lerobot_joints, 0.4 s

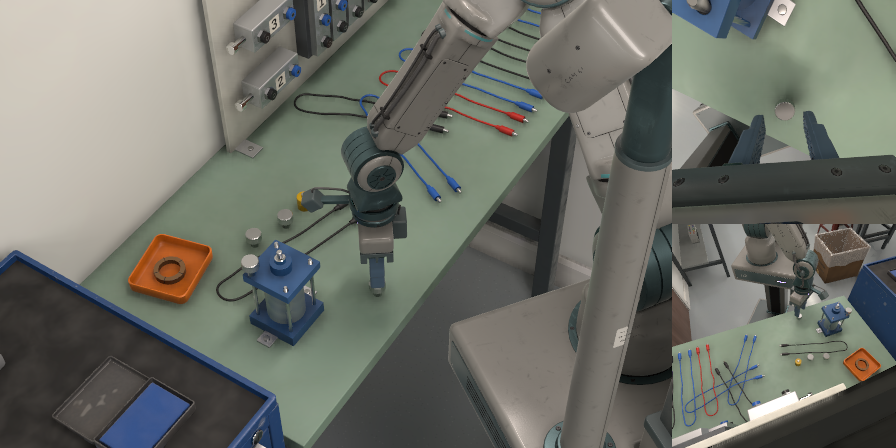R joints -4 35 48 130 -48 35 16, 330 263 64, -1 0 -100, 95 -32 -1, 40. Torso joints 514. Base. Camera -678 629 1336, 65 -20 -74, -34 -94 -5
{"j1.pos": -3.5, "j2.pos": 35.2, "j3.pos": 48.0, "j4.pos": 129.9, "j5.pos": -47.7, "j6.pos": 35.1, "j7.pos": 16.4, "grip.pos": 36, "t1.pos": 513.5, "forward.pos": 0.0, "left.pos": 0.0, "turn_left.pos": 0.0}

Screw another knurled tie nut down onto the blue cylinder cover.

{"j1.pos": -3.9, "j2.pos": 35.6, "j3.pos": 47.5, "j4.pos": 129.8, "j5.pos": -48.3, "j6.pos": 34.8, "j7.pos": 16.3, "grip.pos": 36, "t1.pos": 513.5, "forward.pos": 0.0, "left.pos": 0.0, "turn_left.pos": 0.0}
